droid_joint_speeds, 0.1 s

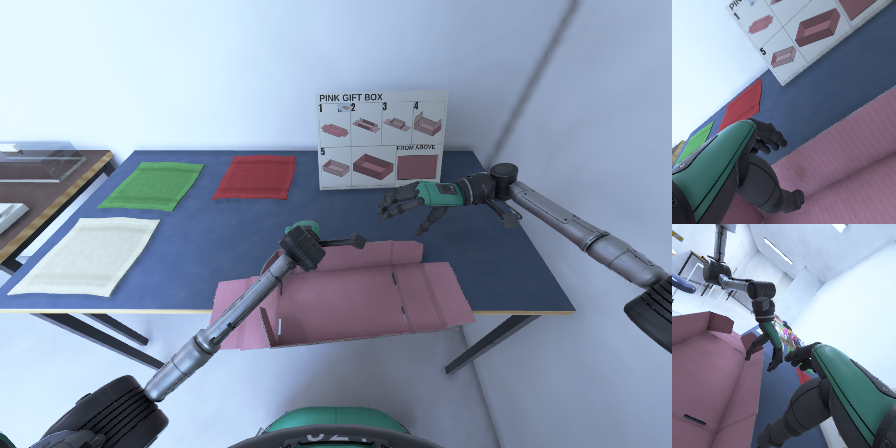R joints 54 43 -57 62 136 -77 -96, 511 -157 133, -3 56 -82, -4 82 57, 96, tips 15 -12 123, 21 106 124, 4 107 125, -13 107 121, -28 105 102. L joints 20 15 -41 104 -12 -79 52, 490 60 49, 10 2 -99, -99 -13 -10, 66, tips 15 -8 124, 21 -87 125, 4 -90 125, -12 -92 122, -28 -95 107. Torso joints 301. Base. Head 0 44. Camera 112 0 575, 67 0 -74, 0 -100 0

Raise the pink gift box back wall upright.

[0.00, 0.00, 0.00, 0.01, 0.00, 0.00, 0.00, 0.00, 0.000, 0.000, 0.000, 0.000, 0.000, 0.000, 0.000, 0.000, 0.000, 0.000, 0.000, 0.000, 0.000, 0.000, 0.000, 0.15, -0.14, 0.10, -0.14, 0.29, -0.28, -0.18, 0.40, 0.000, -0.010, 0.000, 0.000, 0.021, 0.000, 0.000, 0.016, 0.000, 0.000, 0.016, 0.000, 0.000, 0.026, 0.011, 0.000, 0.000, 0.000, 0.00, 0.00, 0.00]
